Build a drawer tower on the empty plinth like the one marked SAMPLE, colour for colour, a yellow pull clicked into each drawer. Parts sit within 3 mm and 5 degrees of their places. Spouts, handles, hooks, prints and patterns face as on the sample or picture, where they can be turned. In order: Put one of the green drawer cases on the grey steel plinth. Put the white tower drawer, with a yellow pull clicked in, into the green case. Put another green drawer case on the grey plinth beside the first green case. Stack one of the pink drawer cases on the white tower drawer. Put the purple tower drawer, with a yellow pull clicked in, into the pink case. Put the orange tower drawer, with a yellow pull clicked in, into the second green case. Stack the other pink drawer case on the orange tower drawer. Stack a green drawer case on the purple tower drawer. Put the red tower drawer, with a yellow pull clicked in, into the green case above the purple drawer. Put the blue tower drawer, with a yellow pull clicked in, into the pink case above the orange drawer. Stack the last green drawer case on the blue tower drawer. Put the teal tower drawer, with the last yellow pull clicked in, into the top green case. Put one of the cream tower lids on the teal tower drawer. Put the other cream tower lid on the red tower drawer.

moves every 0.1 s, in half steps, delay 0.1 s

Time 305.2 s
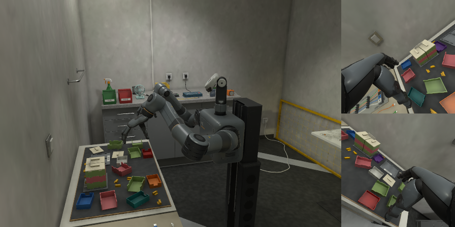C517 R456644693499600500402499478096t517487622i529606624m506607625r482607621e536663721 L453633563501600500598499522096t517513622i529394623m506393625r482393621e523614494

hold
B500500498
B500500493
B500500485
B500500476
R501500504 B500500469
B500500462
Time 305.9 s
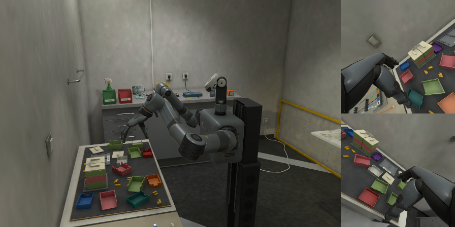C517 R459644697499600500402499482096t517487622i529606623m506607625r482607621e540663723 L452633568501600500598499518096t517513622i529394623m506393625r482393621e519614496

L501500502 B500500456
L501500502 B500500450
B500500445
R503500501 B500500439
L501498502 B500500434
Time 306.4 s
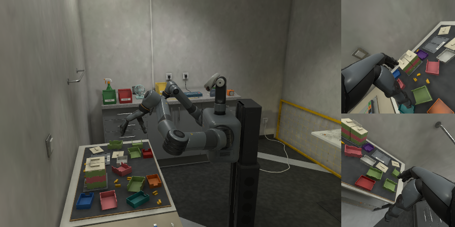C517 R477644717499600500400499499096t517487622i529606623m506607625r482607621e561663727 L447633590501600500600499501096t517513622i529394623m506393625r482393621e501614508

B500500429
L501500502 B500500425
B500500421
B500500419
B500500417
